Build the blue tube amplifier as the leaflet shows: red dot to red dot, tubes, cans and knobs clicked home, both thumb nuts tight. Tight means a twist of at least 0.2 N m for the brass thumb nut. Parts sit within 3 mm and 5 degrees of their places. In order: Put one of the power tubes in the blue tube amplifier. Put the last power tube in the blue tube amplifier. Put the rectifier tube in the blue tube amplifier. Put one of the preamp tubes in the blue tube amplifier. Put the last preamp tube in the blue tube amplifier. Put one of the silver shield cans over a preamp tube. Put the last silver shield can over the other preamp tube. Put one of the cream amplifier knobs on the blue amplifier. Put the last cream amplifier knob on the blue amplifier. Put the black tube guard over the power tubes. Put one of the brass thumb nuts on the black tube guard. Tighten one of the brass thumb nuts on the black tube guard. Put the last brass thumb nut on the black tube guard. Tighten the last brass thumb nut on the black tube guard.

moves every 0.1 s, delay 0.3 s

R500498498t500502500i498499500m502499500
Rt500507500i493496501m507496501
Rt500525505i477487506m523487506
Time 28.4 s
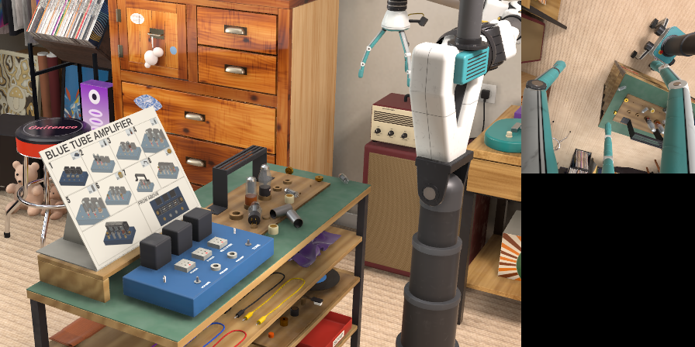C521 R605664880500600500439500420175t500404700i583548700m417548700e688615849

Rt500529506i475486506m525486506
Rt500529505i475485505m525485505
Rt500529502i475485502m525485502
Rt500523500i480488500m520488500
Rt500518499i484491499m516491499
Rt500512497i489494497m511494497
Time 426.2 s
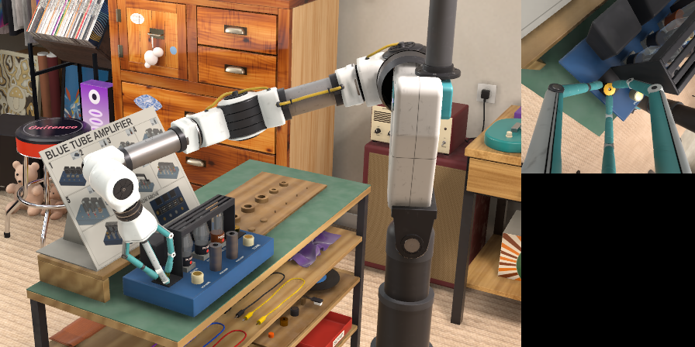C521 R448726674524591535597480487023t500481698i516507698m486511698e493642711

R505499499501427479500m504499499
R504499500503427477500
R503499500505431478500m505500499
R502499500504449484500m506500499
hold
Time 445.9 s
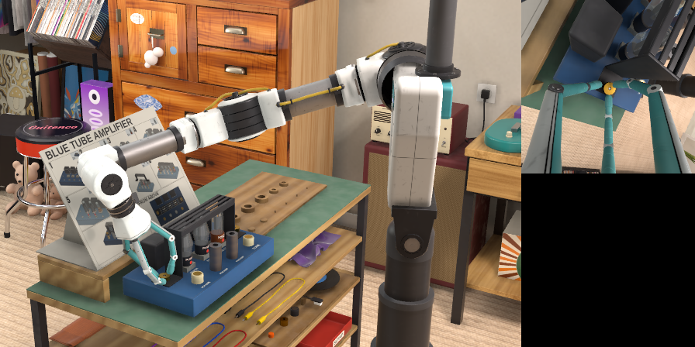C521 R448726674533591526588481457024t500480698i516508699m485510697e493643709

R507499498499425488500
R506499500500426483500i499500500
R505499500501426479500
R504499500503427477500m504501499
R503499500504431478500
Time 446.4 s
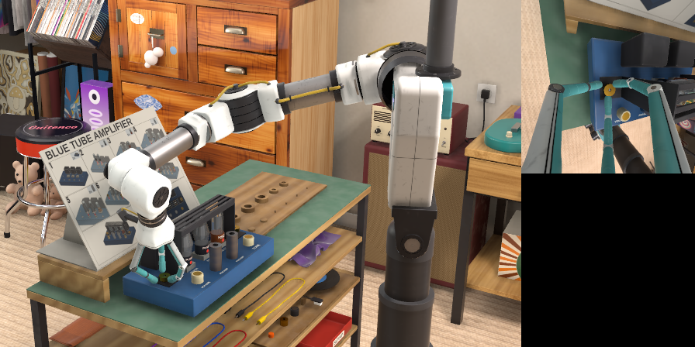C521 R448726674498590543572471563025t500480698i517507699m483510697e493639718

R502499500504450484500m506502499
R501499500502471491500m505500499
Rm505499499
R501500500501496498500
Rm506500499
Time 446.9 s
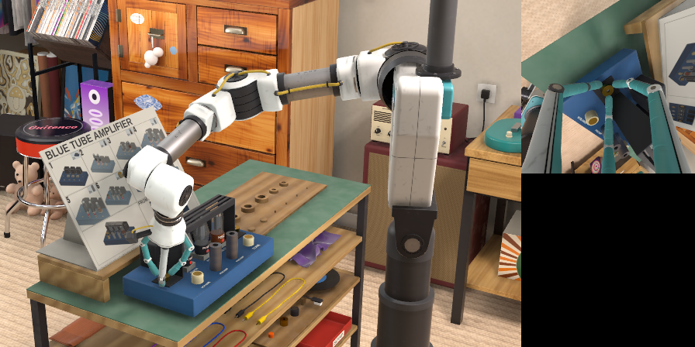C521 R448726674487590540499459591026t500479698i516507699m484511697e492634722

Rm507500499
hold
Rt500498501i498501501m498502502
R500500501499501500500t500502500i496500499m501499501
R500500501499502501500t500505499i491497498m505497499
R500500501499503501500i493496497m506497498
R500500500499507502500t500507498i494496498m507496498
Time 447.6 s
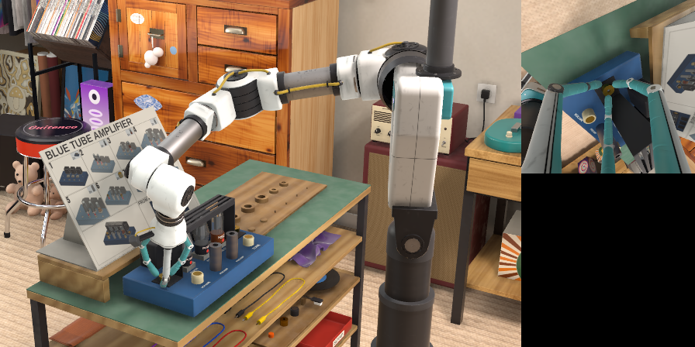C521 R448726674486590541492458590026t500479699i515508699m483510698e492633723

R500500500498525508500
R499501499497546514500i496498499
R499501499496563520500
R498501498497571522500t500502500i495499499
R497501498499574521500
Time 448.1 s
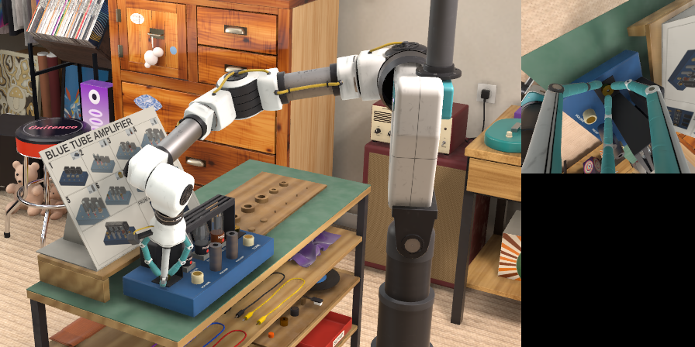C521 R448726674488591541507460591021t500481698i511505698m484510698e492635722

R496500498500575519500t500503499i494498498m505492498
R495500499502577513500t500504499i492498497m506490497
R494500500502579507500t500504499i490496496m507489497
R493500502501580503500t500504499i488495496m509488497
R494500503502580502500t500505498i486494495m510487496
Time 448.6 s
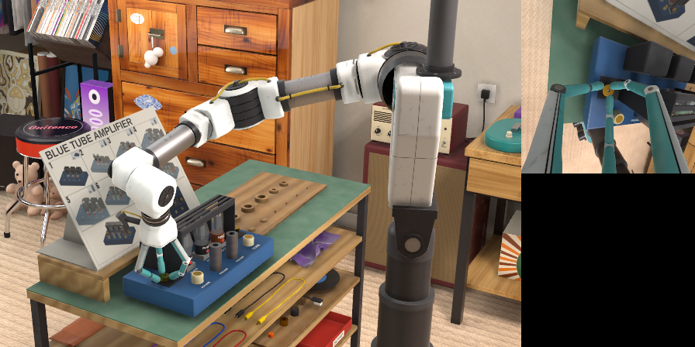C521 R448726674504590542586475545018t500485697i511505698m486512698e493640715

R496500502506578505500t500506498i484493493
R497501501512577508500t500507498i482493492m511486495
R498500500518575509500t500508497i480493491m511486494
R498500500520571509500t500510497i478493491m511486495
R499500500516553506500i477494491m509486496
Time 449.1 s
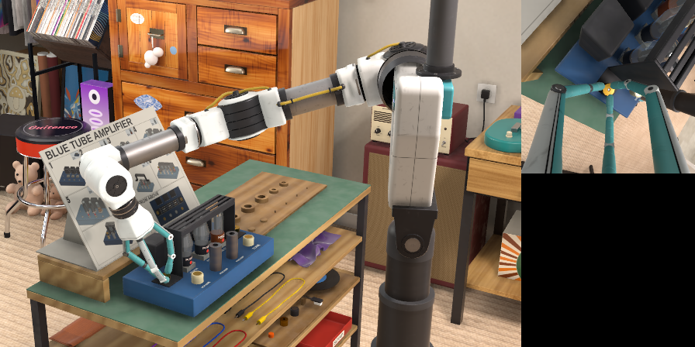C521 R448726675534590525587480454017t500485697i512505699m487511698e493643709

R499500499
Ri476495491m507487497
hold
hold
hold
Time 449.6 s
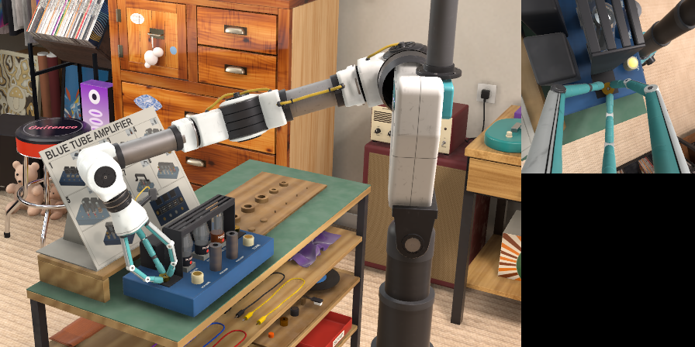C521 R448726674541590512525502403017t500484698i513503699m489510697e494644711

hold
Rt501511496i480494491m507490497
R499500498500499501500t500505499i490498497m503494499
Rt500499500i501500500m499500500
R500500498498494500500t500499500i501501500
R500500498493478498500t500499500i501501500m498501500
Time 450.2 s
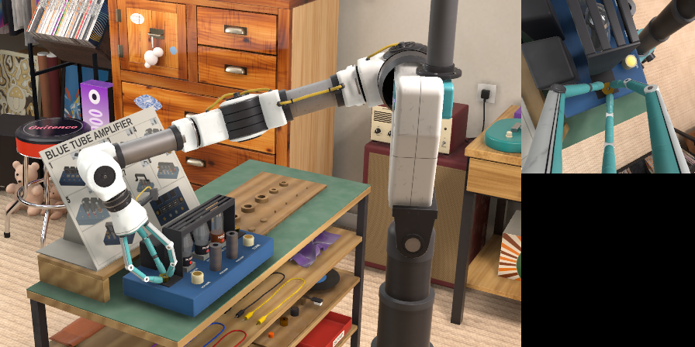C521 R448726674541590512522503402017t500484698i513503699m489510697e494644711

R502500497488459495500t500498500i501501500m497501500
R502500497484444493500t500497500i502501500m497502500e501500490
R503499496483437492500t500498500m499501500
R504499495487433492500t500500499i502501500
R505499495492431494500
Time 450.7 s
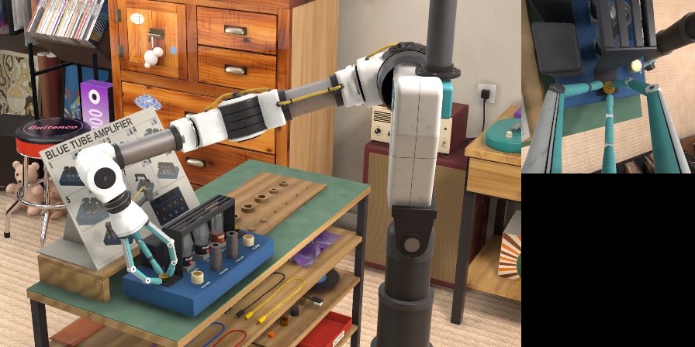C521 R447726674539590517554492417023t500480698i516505699m487511697e493643709

R507499495497429497500t500501500
R508499495499429499500i499500499
R508499496499429497500
R508499498499433495500i499499500
R507499499500451495500
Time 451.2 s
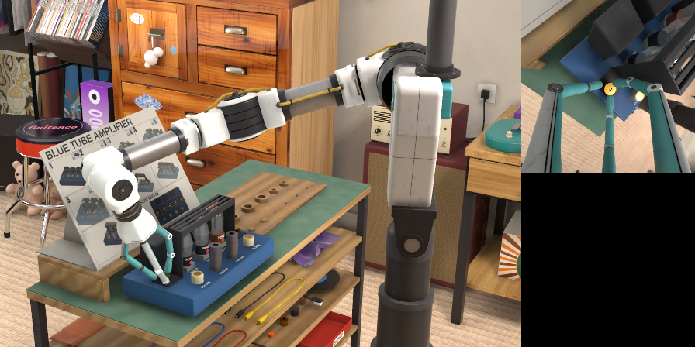C521 R448726674524591534597479486025t500480698i518506699m486512697e493643709

hold
R502499499
Rm503500500
hold
hold
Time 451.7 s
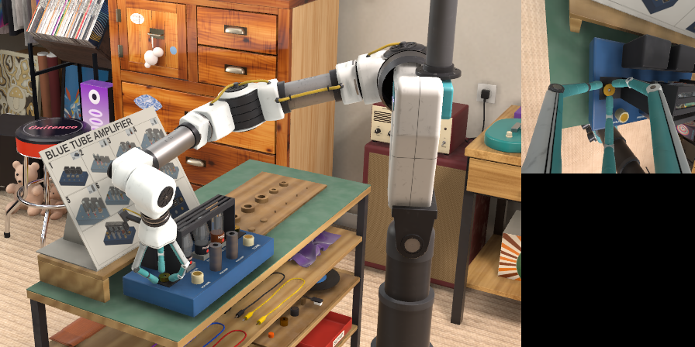C521 R448726674499591543581475554025t500480698i517505699m485512697e493640718

Rm503499499
hold
Rt500502502i495502501m496499502
R501499499500501500500t500502501m495500502
R501499499500502501500t500503501
Rt500501499i498500499m500499500
R501500498500502501500t500507498i490495496m509494497
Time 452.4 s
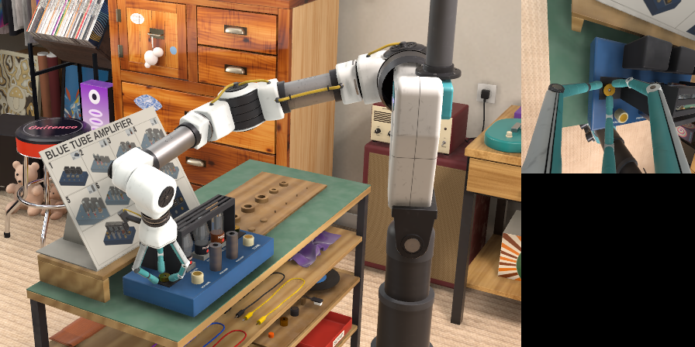C521 R448726674500591542581475554024t500481699i515507699m483512699e493640718

R501500499500502501500
R500499499500514502500i491496497
R497499499500535503500t500506499i491496498m508495498
R495500500501556503500t500507498i491496497m510494497
R494500501501569502500t500508497i489495496m511492496
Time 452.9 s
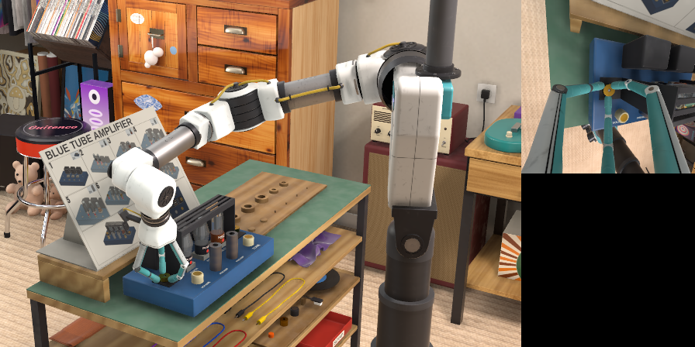C521 R448726674500591542582476552019t500485698i512506698m484510698e493640718

R495500503502574502500t500508497i486494495m512490495
R496500503503575503500t500509497i484493494m513489495
R498500502504562503500t500510497i481494494m513488495
R499500501503540503500t500511496i479494493m514487494
Rt500512496i477495492m514486494
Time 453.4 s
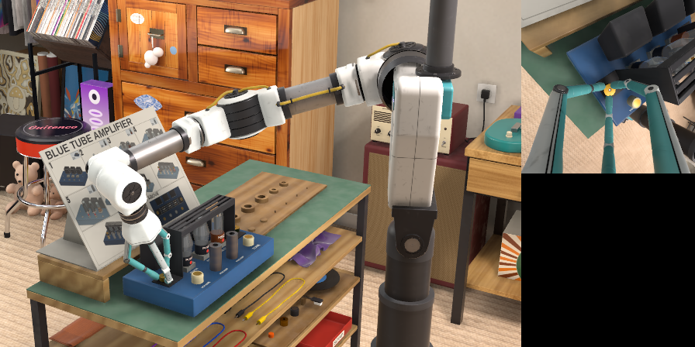C521 R448726674528590533595479477017t500487698i513504699m485511698e493643709

R501499498t500514495i475496491m514485493
R501499497500503501500i473495490m515484492
Rt500516494i472495489m517482491
Rt500517494i470495489m518481491
Rt500518493i469495488m519480490
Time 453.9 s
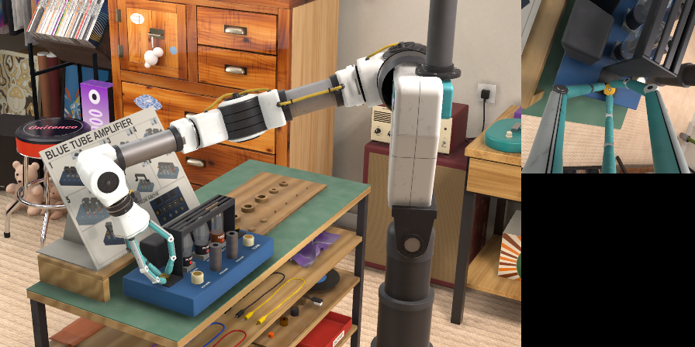C521 R448726675538590521576483437016t500487698i513502699m487511698e493643709

R501500497499499500500t500509497i484497495m510490496
Rt500499500i501500500m500501500
R501499497499498500500m499501500
Rt500499500i501501500m498501500
R501499498499498501500t500499500i501502500m497501500
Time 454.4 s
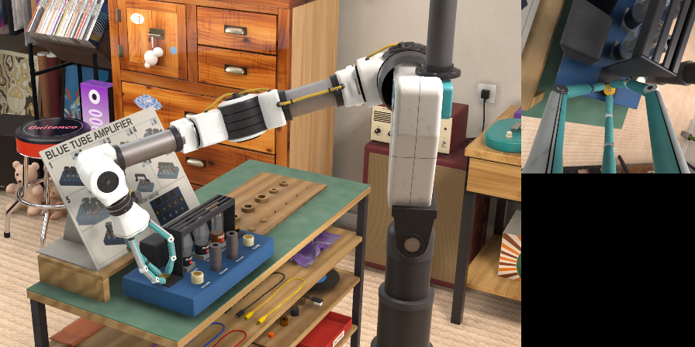C521 R448726675538590520575483436017t500487698i514502699m487511698e493643709

R501499498499498500500t500498500i502503500m497501500
R502499499499498500500t500494500i506507500m496501500
R502499499500498500500t500493501i506509501m497500501
R502499498499486500500t500495501i504507501m497499501
R503499497498464499500i500503501
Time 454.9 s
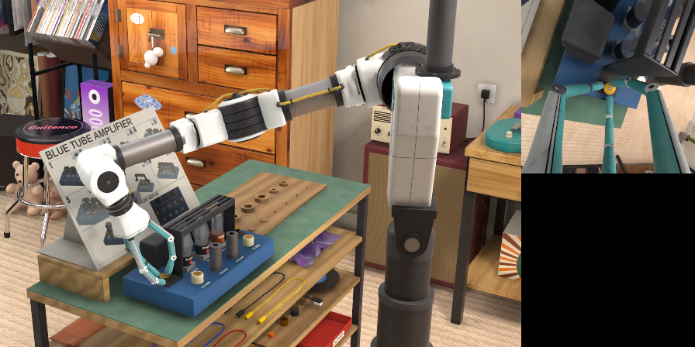C521 R447726674538591520577482438024t500483698i516504699m484512698e493643709

R505499495498444498500
R507499494499431498500i499500500e500497511
R508499495499427497500t500498501
R509500497499426496500
R508500498499438495500t500499500
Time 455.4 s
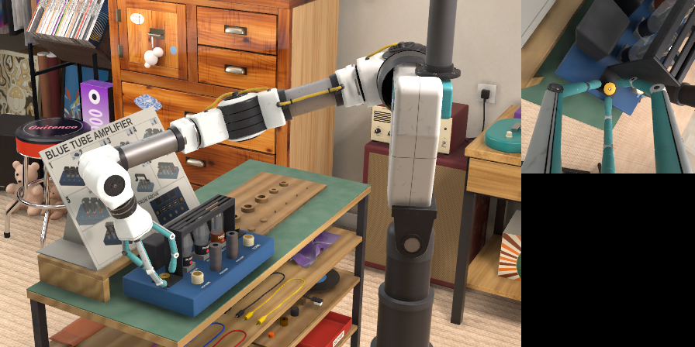C521 R448726674531591528591480464033t500478699i521512700m480512699e493643709

R506499499500459496500
R503499499m498501501
Rm499501500
hold
hold
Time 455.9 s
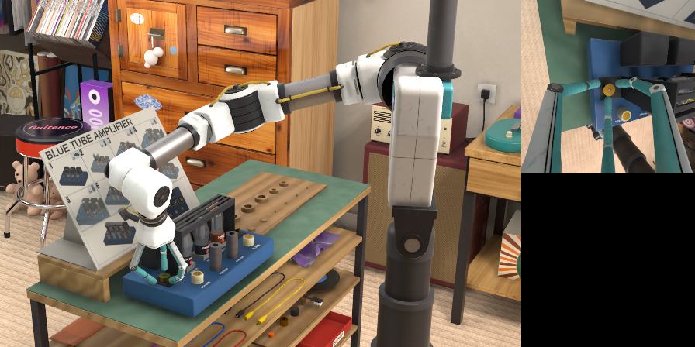C521 R448726674500591542582476551034t500476699i520512700m480511699e493640718

hold
R502499499500502500500t500505500i495497500m504497500
Rt500510500m509495500
R502500500500503500500t500505500m504498500
Rt500505500i495497500m499500500
R501500500500503501500t500505498i493496497m508495497
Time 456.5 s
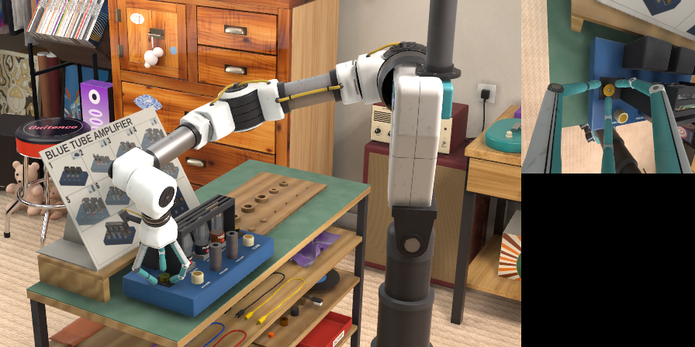C521 R448726674500591543581475554029t500479699i518510700m482511699e493640718

R501500500500506501500t500515495i481489492m520488492
R499500500501525502500t500509497i489494496m513493496
R497499501501546503500t500507498i495497499m509495497
R494500502501564503500t500508498i493498499m510494497
R494500504502572502500t500509497i490498497m510492496
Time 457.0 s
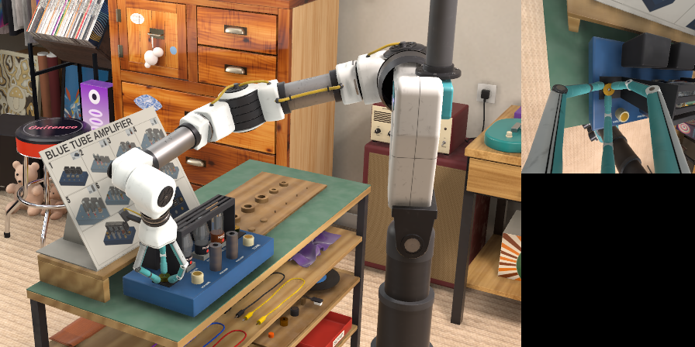C521 R448726674502591542586476546017t500485699i512506698m486508699e493640717

R496500505503575503500t500510497i487499497m510489496
R498500505504572503500t500509497i485501496m511484494
R500500503504553503500t500510497i482503496m512481493
Rt500511496i480505495m512479492
Rt500512496i478506495m513477492
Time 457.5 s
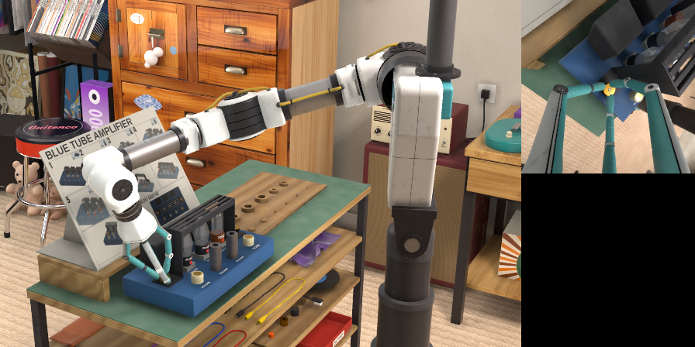C521 R448726674533590527589480459017t500487698i514501698m488513699e493643709

Rt500513495i477507494m514474490
R503500498500503500500t500514495i475507493m515472489
Rt500515494i473508492m516470488
Rt500516494i472508492m517469487
Rt500513496i480500494m518481491
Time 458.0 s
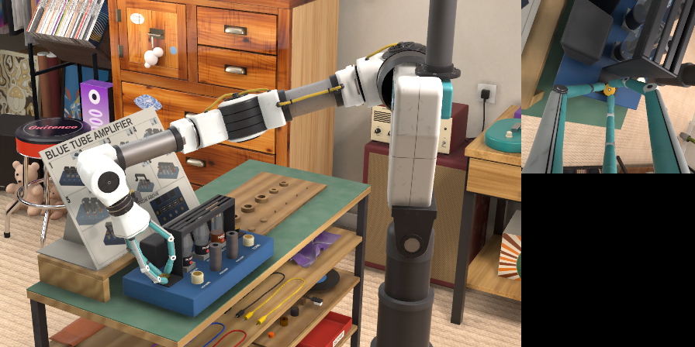C521 R448726675538590520576483437017t500487698i514500698m488513699e493644710

R502500497500500500500t500504499i493502499m505492498
Rt500499500i501500500m499500500
R503500498499499500500t500499500i501501500m498500500
R503500498499499500500t500499500i502502500m497501500
R502500499499499500500t500498500i502503500m497501500
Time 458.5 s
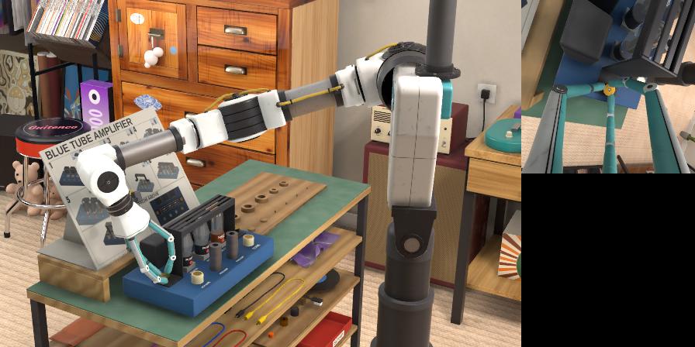C521 R448726675538590520575482437018t500486698i514499698m489514699e493644709

R502499499499498500500t500495500i506506501m495501500
Rt500493501i506510502m495499500
R502499498499495500500t500494501i504510502m496498500
R503499497499476499500t500497501i501506501m497498500
R504499495498454498500m498498500
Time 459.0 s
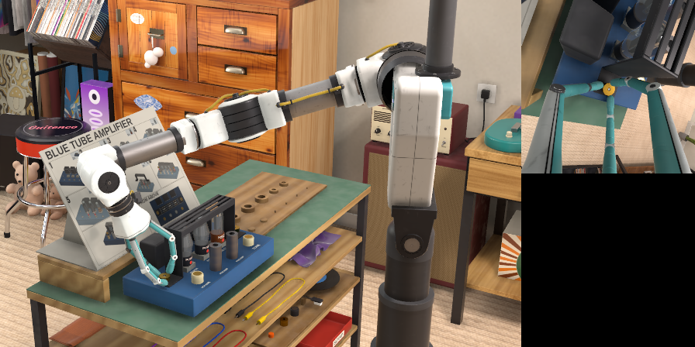C521 R448726675538590520577482439029t500480698i520505698m483515699e494644710

R506499493498436498500t500498501
R507500494499428498500t500498501
R509500497499425497500t500498501i500501500e499495522
R509500499499429495500t500498501e500494526
R507500499499448495500
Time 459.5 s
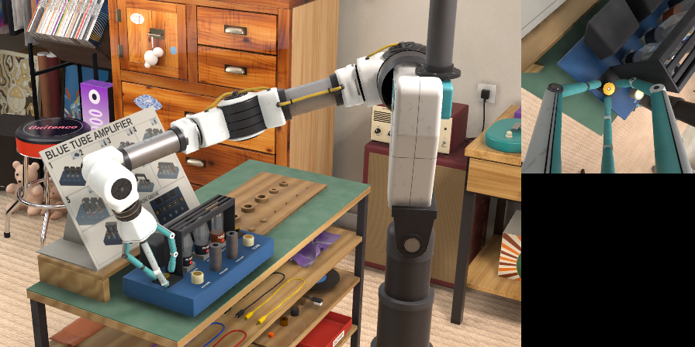C521 R448726674522591536597479491033t500477699i520511699m480511699e493642711

Rm499501501
R502499499500488498500t500501499
hold
hold
hold
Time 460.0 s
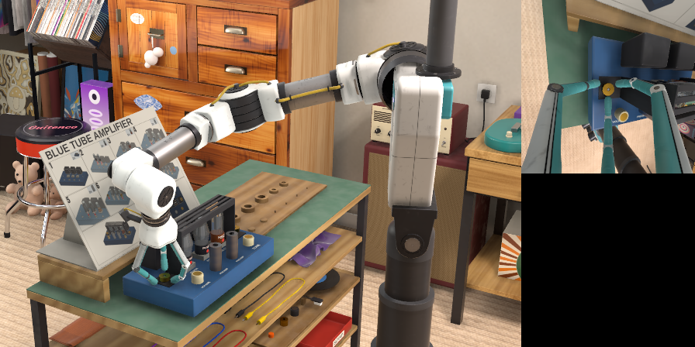C521 R449726674500591542581475553034t500476700i520512699m480512699e493640718

R501500499t500502500i498499500m502499500
R500500499500501501500t500508500i494496500m504498500
Rt500510500i492495500m504497500
R500500499500502501500t500504500i496498500m504497500
Rt500505500i501500500m504497500
Rt500505498i494496498m506496498
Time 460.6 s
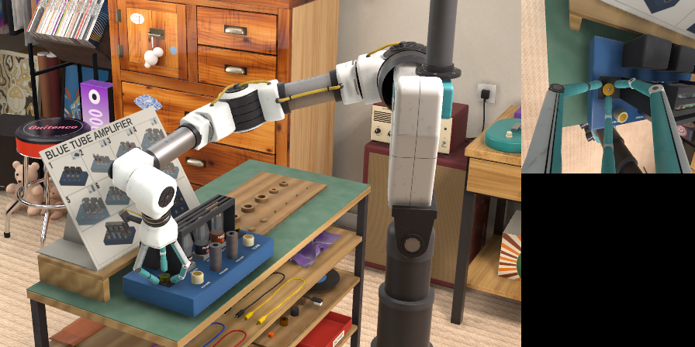C521 R448726674500591542581475553024t500482700i515509699m484510699e493640718

R502500500501502501500t500508498i490494497m509494497
R501500500501506501500t500509497i488493496m510493496
R499500500501524502500t500507498i492495497m509495497
R496500501501546503500t500508498i492496498m510494497
R494500502501564503500t500509498i492497498m511493496
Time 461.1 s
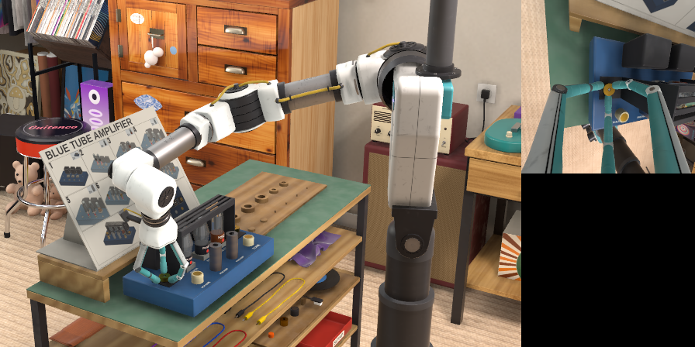C521 R448726674500591542582476551020t500484699i513507699m485509700e493640718

R494500503501572503500t500509497i489498497m512490495
R496500504502575503500t500509497i486499497m512485494
R498500505504572503500t500510497i483500496m511481493
R501501505504553502500t500510497i477502494m511485494
R502501502t500512496i477506494m513482493
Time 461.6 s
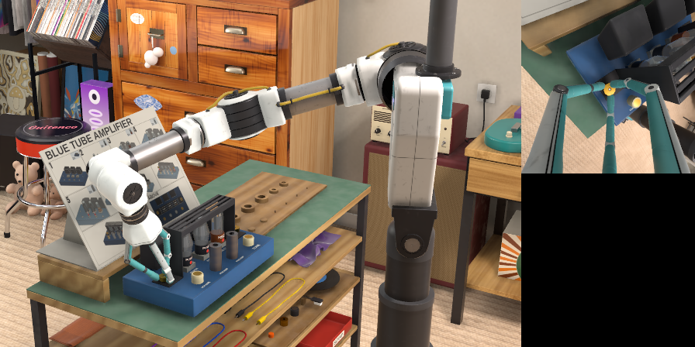C521 R447726674527591532595479478017t500487698i516502699m488510699e493643710

R502501500501513501500t500513496i477509494m514478491
Rt500514495i476510494m516474490
R503501498i474510493m517471488
Rt500515495i473510493m518469487
Ri471510492m519467486
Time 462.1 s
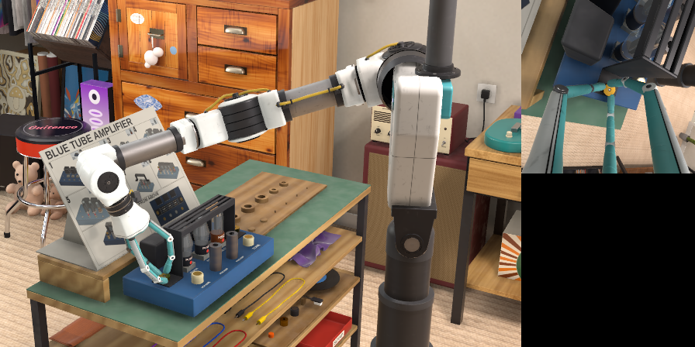C521 R448726675538590520576483437017t500487698i513497697m488514699e493644709

Rt500512496i479502494m519479490
Rt500504499i493502499m505491498
R503500498499500500500t500499500i501500500m499500500
R503500498499499500500t500499500i501501500m498501500
Rt500499500i502502500m497501500
R502500498500498500500t500499500i502503501m497501500
R502500498500498500500t500495500i507508501m495502500
R502500498500498500500t500492500i508512502m495499500
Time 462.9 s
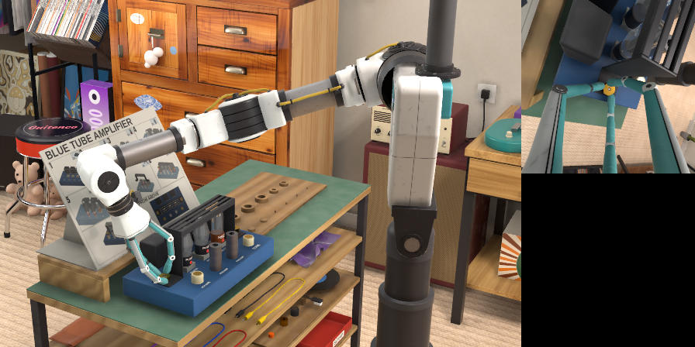C521 R448726675538590520576482437020t500485698i514496697m487515699e494644710

R502499499499494500500t500492501i508513502m496497500
R503499498498476499500t500496501i501508501m497497500
R504499496497454498500m498498500
R506499494498437498500t500498501
R508500494499428498500t500502500i496498499m506497499
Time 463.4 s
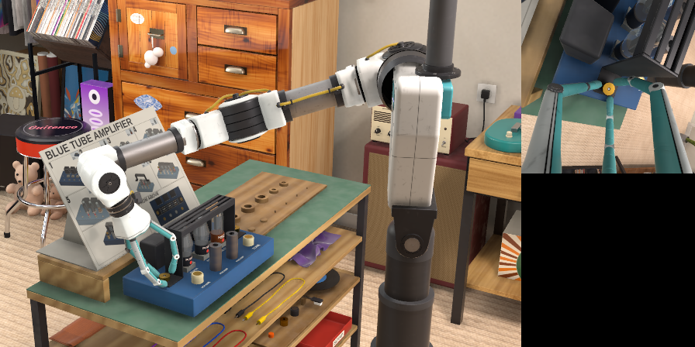C521 R448727674537590521578482439033t500478698i522508699m482514699e494644709

R509500496499425496500t500508498i491494497m512494497e500495522
R509501498499428494500t500512496i486492495m515492495
R507500499500448495500t500497501i504502501m495503501
R504499500500470497500t500492502i508504503m494506502
Rt500491503i511504504m493508503
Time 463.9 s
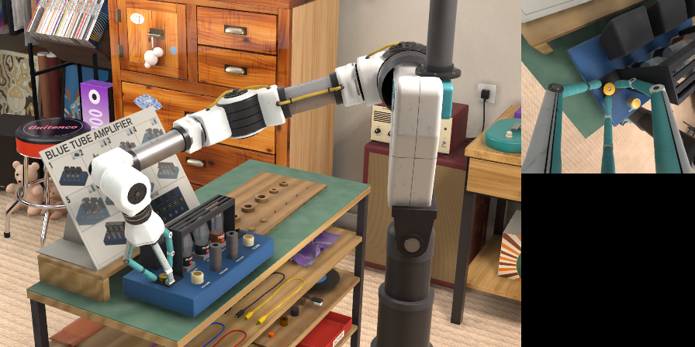C521 R448726674511591541595478522022t500482698i514508697m485508698e493642715

Rt500497501i504502502
Ri501500500
Rt500501500i499499499
Rt500504499i496498499m501499500
R501500499t500506500i494497500m503497500
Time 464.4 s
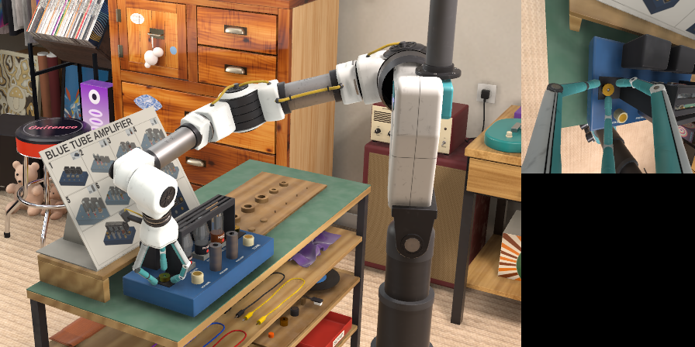C521 R449726674499590543581475554036t500476700i522512700m480513700e493640719

R500501499500501500500i491495500m504496500
R500501499500502500500t500504500i496498500
Rt500506500i496498500m504497500
R501501499500502500500i500500499m504497500
Rt500506498i491495497m507495498
R501501500501502501500t500507497i489493496m508494496
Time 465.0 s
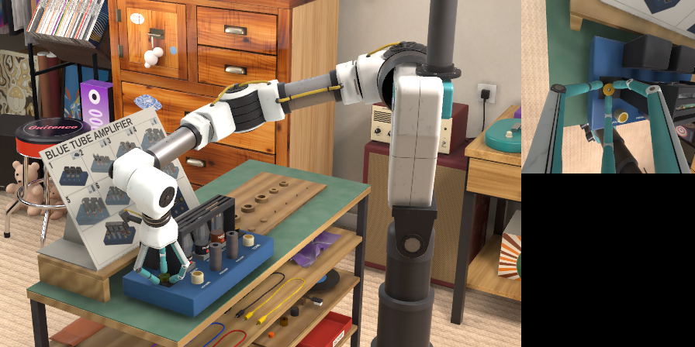C521 R448726674500591542581475553024t500481700i515509700m484510699e493640718

R501501501501506501500t500508497i488493496m509493496
R499500501501525502500i489494497
R496501501501546503500
R494501502501564503500t500508498i489496497m510493496
R494501503501572502500t500508498i488497497m512490496
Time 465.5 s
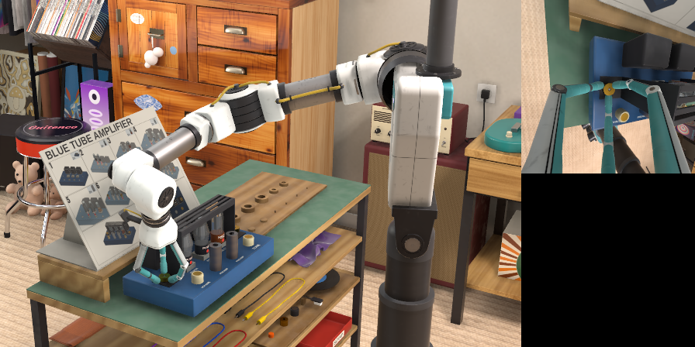C521 R448726674501590543584476549019t500484699i513507699m486509699e493641717

R495501504503575503500t500508498i486498497m512486495
R497501505504572503500t500509497i483500496m511483494
R500501505504554503500t500510497i477502494m511485494
Ri475506494m513482493
R503501500501514501500t500511496i475509494m514478491
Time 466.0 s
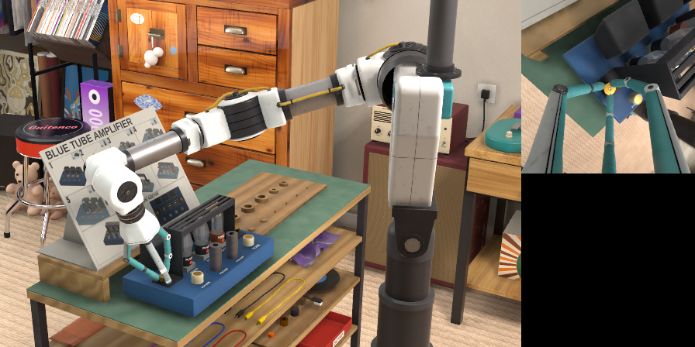C521 R447726674530590530593479469017t500486698i516501699m489510699e493643708

Rt500512496i475509494m515475490
Rt500513495i474509493m517472488
Rt500514495i472509492m518470487
Rt500511496i480501494m518483491
Rt500504499i493502499m505492498
